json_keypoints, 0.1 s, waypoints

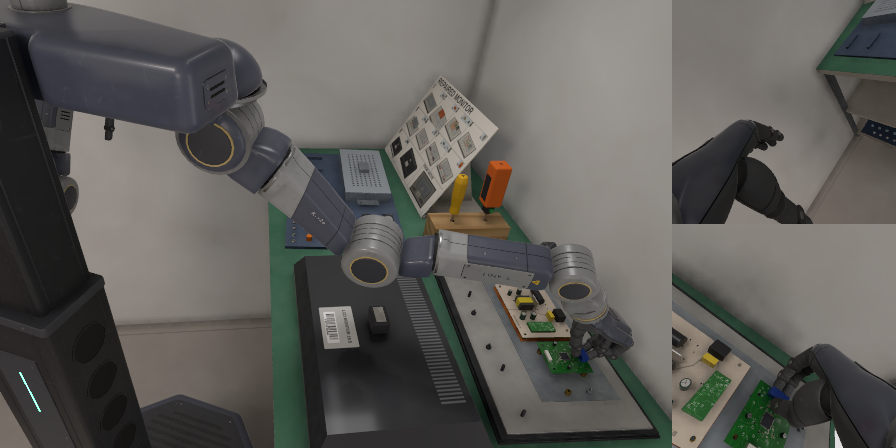R 215 -839 54, 1 0 -100, 40 -92 1, 7, tips 15 36 125, 23 58 125, 6 57 125, -10 43 56, -22 41 51. L 418 252 202, 0 0 -100, -100 0 0, 96, tips 15 12 123, 21 -106 124, 4 -106 125, -13 -107 122, -28 -104 102. Base. Camera -455 -523 689, 79 20 -57, 29 -95 7
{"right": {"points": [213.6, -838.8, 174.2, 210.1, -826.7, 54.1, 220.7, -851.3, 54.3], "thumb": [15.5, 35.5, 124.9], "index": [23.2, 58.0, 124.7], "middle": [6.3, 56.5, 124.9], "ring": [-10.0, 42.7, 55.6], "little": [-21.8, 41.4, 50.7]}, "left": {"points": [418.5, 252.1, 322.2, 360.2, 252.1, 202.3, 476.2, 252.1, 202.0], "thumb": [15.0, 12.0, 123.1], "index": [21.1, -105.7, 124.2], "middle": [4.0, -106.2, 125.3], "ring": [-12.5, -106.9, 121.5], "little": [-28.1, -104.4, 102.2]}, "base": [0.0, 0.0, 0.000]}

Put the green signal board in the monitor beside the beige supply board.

{"right": {"points": [212.5, -839.0, 170.2, 211.1, -830.0, 50.1, 219.6, -848.1, 50.3], "thumb": [16.4, 55.5, 117.8], "index": [22.1, 51.0, 122.0], "middle": [5.5, 45.6, 119.5], "ring": [-10.1, 42.9, 55.3], "little": [-21.4, 41.4, 50.8]}, "left": {"points": [418.3, 252.6, 322.1, 360.1, 252.5, 202.2, 476.1, 252.5, 202.0]}, "base": [-0.1, 0.5, 0.001]}
